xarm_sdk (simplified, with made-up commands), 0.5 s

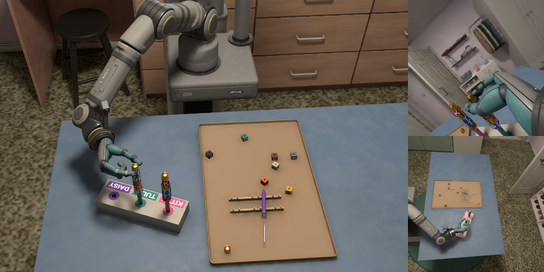R 626 -189 1014, 45 89 -5, 89 -45 0, 11, tips 13 23 105, 13 56 106, 5 36 61. Base. Camera 1356 -87 1852, -70 6 -71, 8 100 0
arm.set_servo_cartesian([626.0, -189.2, 1014.5, -179.9, -87.2, 63.0])
arm.set_gripper_position(112)
arm.move_thumb(12.7, 22.8, 104.6)
arm.move_index(12.8, 55.8, 105.5)
arm.move_middle(5.0, 36.2, 61.1)
base.move(0.0, 0.0, 0.0)

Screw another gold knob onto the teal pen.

arm.set_servo_cartesian([624.9, -189.1, 1012.8, -170.6, -87.0, 58.8])
arm.set_gripper_position(111)
arm.move_thumb(12.6, 23.5, 104.6)
arm.move_index(12.8, 55.5, 105.5)
arm.move_middle(5.0, 36.2, 62.1)
